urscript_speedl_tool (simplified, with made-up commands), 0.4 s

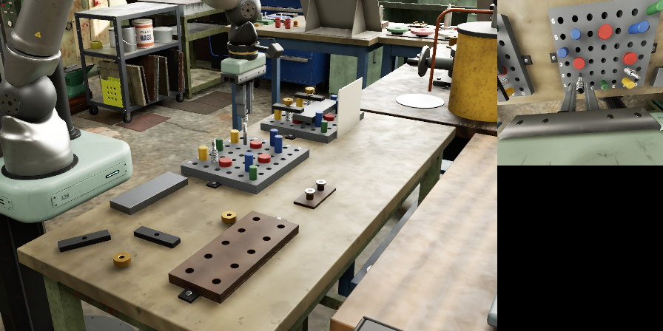R -16 377 1173, 0 100 0, -56 0 -83, 14. Base. Camera 483, -1 40 91, 100 2 0

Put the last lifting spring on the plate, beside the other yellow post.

speedl(in_tool([0.003, 0.000, 0.008, 0.00, 0.00, 0.00]), a=5)
rq_move(255)
set_base([0.000, 0.000, 0.000])
